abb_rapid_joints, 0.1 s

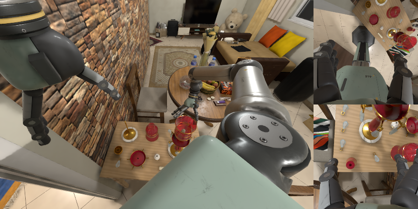R joints 79 72 -112 70 -78 33 25, 349 -515 200, -29 44 -85, 56 80 23, 126, tips 0 -76 145, 23 103 129, 0 74 147, -23 103 129. L joints 153 10 -97 106 -73 60 -79, 336 -28 671, 0 0 -100, 0 -100 0, 126, tips 0 76 145, 23 -74 147, 0 -74 147, -23 -74 147. Torso joints 854. Base. Camera 116 -53 860, 52 -42 -74, -63 -78 0
T_ROB_R: MoveAbsJ [79.4,72.3,-111.7,69.9,-78.4,33.3,24.9], vmax, fine, tool0;
T_ROB_R: g_MoveTo 126.1;
T_ROB_R: Set_thumb [0.0,-75.5,145.0];
T_ROB_R: Set_index [23.0,102.8,128.6];
T_ROB_R: Set_middle [0.0,73.6,146.7];
T_ROB_R: Set_ring [-23.0,102.8,128.6];
T_ROB_L: MoveAbsJ [152.8,10.4,-97.3,106.0,-73.2,60.3,-78.9], vmax, fine, tool0;
T_ROB_L: g_MoveTo 126.1;
T_ROB_L: Set_thumb [0.0,75.7,144.9];
T_ROB_L: Set_index [23.0,-74.0,146.6];
T_ROB_L: Set_middle [0.0,-74.0,146.6];
T_ROB_L: Set_ring [-23.0,-74.0,146.6];
Set_torso [854.2];
Set_base [0.0,0.0,0.0];

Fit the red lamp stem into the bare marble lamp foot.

T_ROB_R: MoveAbsJ [84.3,68.7,-119.0,67.5,-78.6,31.7,24.8], vmax, fine, tool0;
T_ROB_R: Set_thumb [0.0,-75.3,145.1];
T_ROB_R: Set_index [23.0,102.9,128.6];
T_ROB_R: Set_ring [-23.0,102.9,128.6];
T_ROB_L: MoveAbsJ [152.8,10.4,-97.2,106.0,-73.2,60.3,-78.9], vmax, fine, tool0;
Set_base [0.1,0.2,0.0];
